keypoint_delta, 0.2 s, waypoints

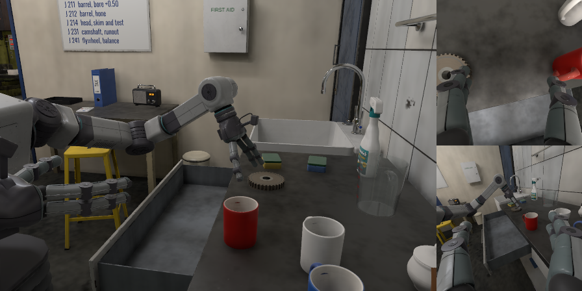R -199 185 451, 49 7 87, 86 12 -49, 126, tips 0 -75 146, 12 74 147, -12 74 147. L 88 322 851, 41 88 -24, -42 -5 -90, 126, tips 0 75 146, 12 -74 147, -12 -74 147. Camera 1293, 0 29 96, 100 -1 0

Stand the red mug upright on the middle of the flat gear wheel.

R500500500500500500500500500 L481494480485490487522492467t500497500i500503500m500503500
